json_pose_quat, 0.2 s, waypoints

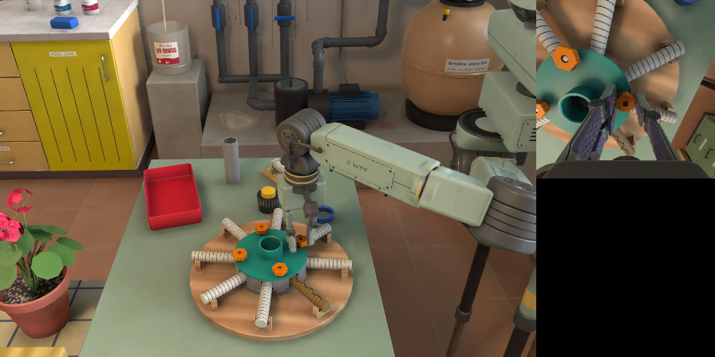R 611 135 89, 0 0 -100, -97 -23 0, 26. Base. Camera 626 929 775, 5 -83 -56, -100 -4 -2
{"arm": {"position": [0.611, 0.135, 0.089], "rotation": [0.001, 0.783, -0.622, 0.000], "gripper": 0.026}, "base": [0.000, 0.000, 0.000]}

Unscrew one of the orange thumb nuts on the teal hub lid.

{"arm": {"position": [0.612, 0.136, 0.088], "rotation": [0.001, 0.890, -0.456, 0.000], "gripper": 0.037}}
